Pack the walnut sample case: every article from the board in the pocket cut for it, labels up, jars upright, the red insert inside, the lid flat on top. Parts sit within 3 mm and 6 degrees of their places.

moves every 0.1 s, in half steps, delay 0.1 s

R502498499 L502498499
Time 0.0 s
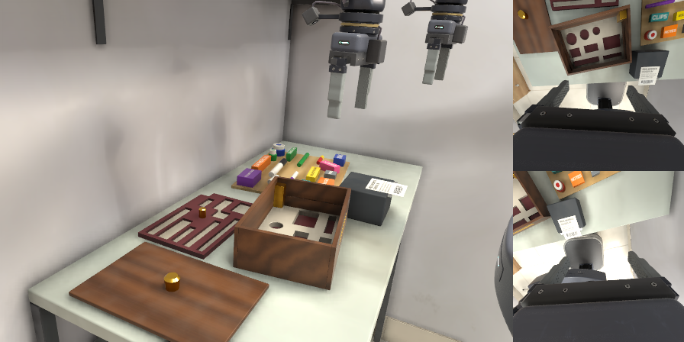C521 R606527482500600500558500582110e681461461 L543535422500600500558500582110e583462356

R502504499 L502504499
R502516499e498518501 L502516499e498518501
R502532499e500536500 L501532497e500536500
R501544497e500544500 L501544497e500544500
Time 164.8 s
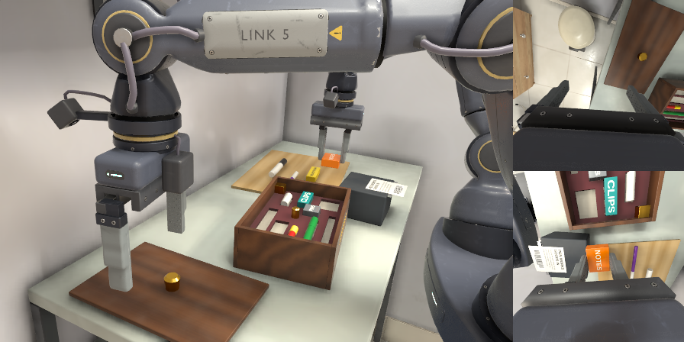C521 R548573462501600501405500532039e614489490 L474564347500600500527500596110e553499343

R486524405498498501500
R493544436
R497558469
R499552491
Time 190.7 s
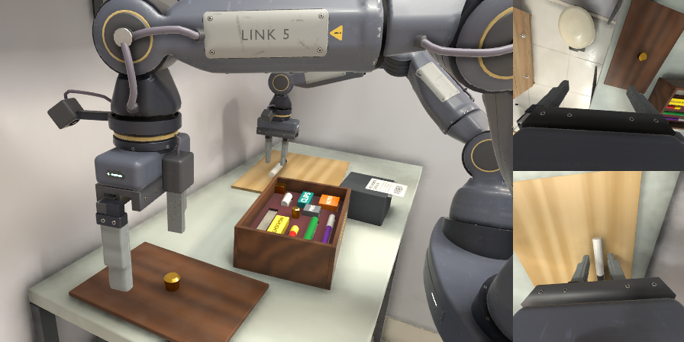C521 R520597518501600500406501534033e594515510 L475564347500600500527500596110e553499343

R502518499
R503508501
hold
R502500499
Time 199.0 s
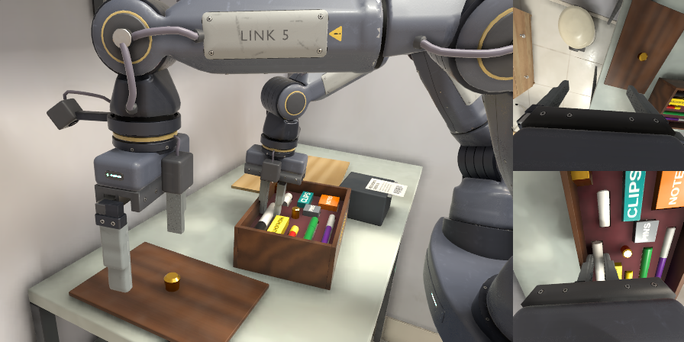C521 R512590428495600503595506469018e580498456 L474564347500600500527500596110e553499343

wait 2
R502500503500500500510
R502500503500500500503
hold
R503498501
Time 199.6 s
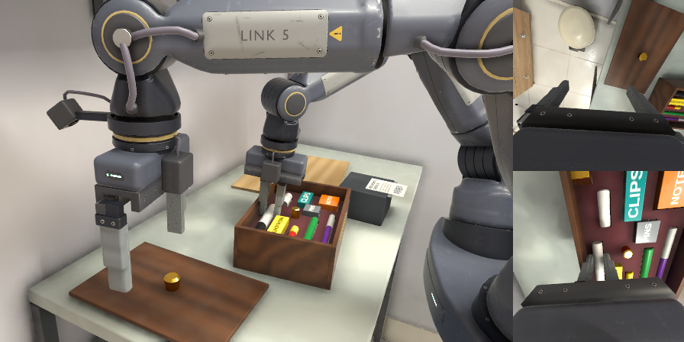C521 R512590429495600502595506469023e580498457 L474564347500600500527500596110e553499343

hold
hold
hold
hold
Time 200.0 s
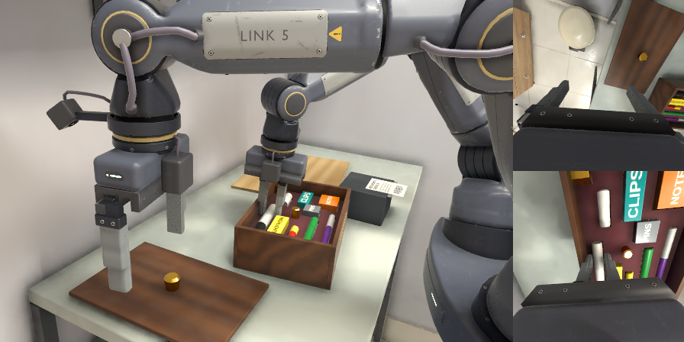C521 R512590429495600503595506469021e580498457 L474564347500600500527500596110e553499343

hold
hold
R503476501 L503504512500486500460
R502450503 L501512525500470500460
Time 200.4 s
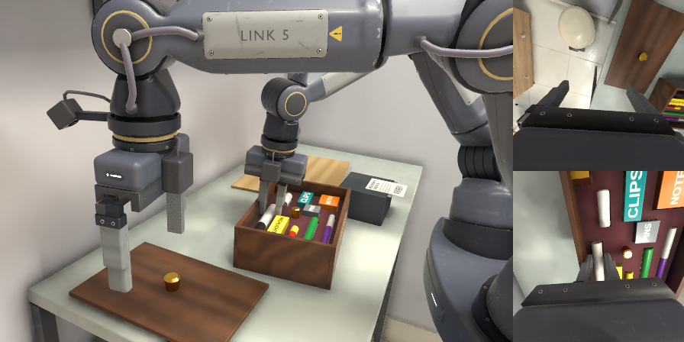C521 R512588429495600503595506469021e581497457 L474564347500600500523500597110e553499344

R500434523 L500520535500466500460
R498430546499500498500 L499526543500466500500
R500448575 L498530553500466500500
R499470597 L498534558500464500500
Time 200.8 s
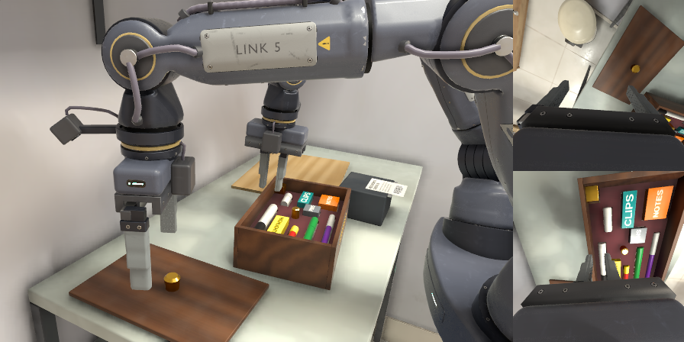C521 R512575438496600502595505469021e585494462 L474570357501600500497500600110e551500348

R498486607499500498500 L499536559499464503500
R496492608e507506552 L497538560499466503500
R497496610499500498500 L499538559500466500460
R498496607 L500538557500466500470
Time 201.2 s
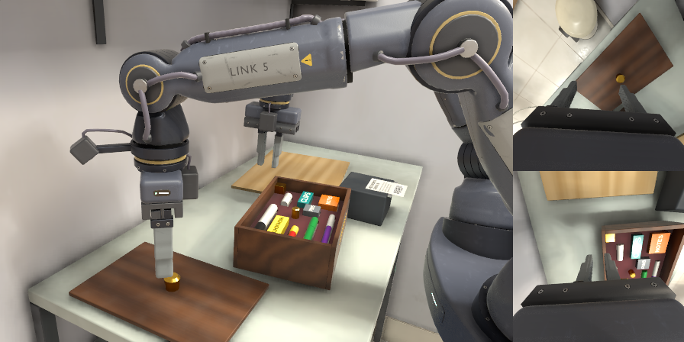C521 R511573461497600501595503469021e588494473 L473579369500600500471500596066e548502356

R498496607 L498540553500466500500
R498494607501500497500 L499540548500466500500
R498494607 L500540538501466502500
R498496603 L501534528501468502500
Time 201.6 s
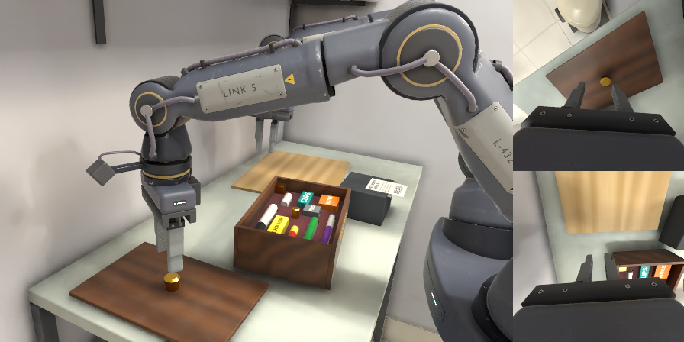C521 R510572485498600501595502469021e588497480 L472588380500600500447500585050e545505363

R497496598 L500528514500478500500
R498496595499500498500 L501524509500488500500
R499498571 L500512504
R499498552 L503504501
